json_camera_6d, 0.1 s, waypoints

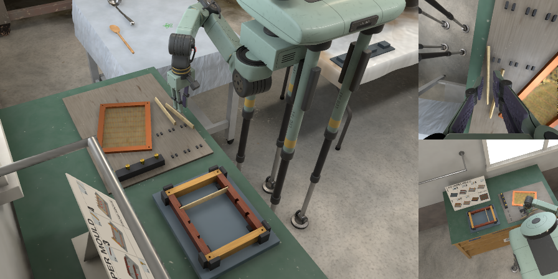R -101 -128 1421, -4 71 70, -74 45 -50, 19. Base. Camera 990, 4 -71 -70
{"arm": {"position": [-0.101, -0.128, 1.421], "rotation": [0.674, 0.537, -0.508, -0.738, 0.453, -0.500], "gripper": 0.019}, "base": [0.000, 0.000, 0.000]}

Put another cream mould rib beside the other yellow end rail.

{"arm": {"position": [-0.102, -0.099, 1.449], "rotation": [0.674, 0.537, -0.508, -0.738, 0.452, -0.501], "gripper": 0.019}, "base": [0.000, 0.000, 0.000]}
